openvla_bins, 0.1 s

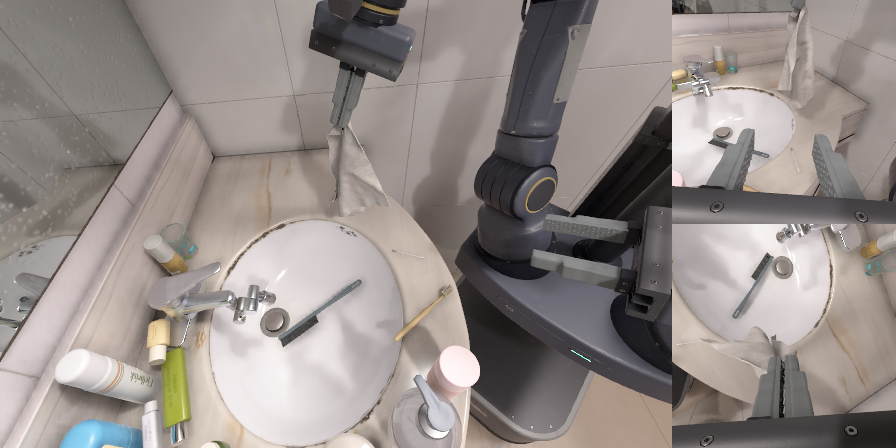R 7 -151 418, -24 67 71, -92 -40 6, 2. L 250 20 350, -75 -19 63, 56 -68 47, 50. Camera 1339, -9 -62 -78

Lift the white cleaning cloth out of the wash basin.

128 128 128 128 128 128 0 128 128 128 128 128 128 115
